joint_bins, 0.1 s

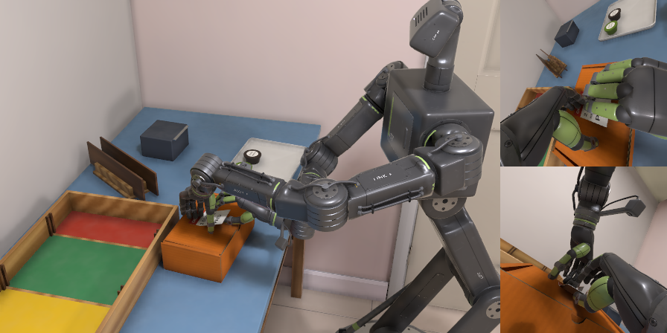R joints 44 -4 -79 75 -56 -97 90, 566 31 122, 81 -33 -48, 44 -18 88, 24, tips 16 24 124, 21 64 125, 5 64 125, -13 64 121, -27 67 109. L joints 80 17 -80 56 96 -64 -36, 608 45 108, -3 10 -99, -34 94 10, 72, tips 15 -4 125, 21 -91 125, 4 -89 125, -13 -91 122, -28 -93 108. Torso joints 476. Base. Camera 581 1249 996, -7 -85 -52, -100 8 -1

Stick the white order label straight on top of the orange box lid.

129 128 127 128 129 127 129 59 128 128 128 128 128 128 128 128 128 128 128 128 128 128 128 128 128 128 128 128 128 128 196 128 128 128 128 128 128 128 128 128 128 128 128 128 128 128 129 128 128 128
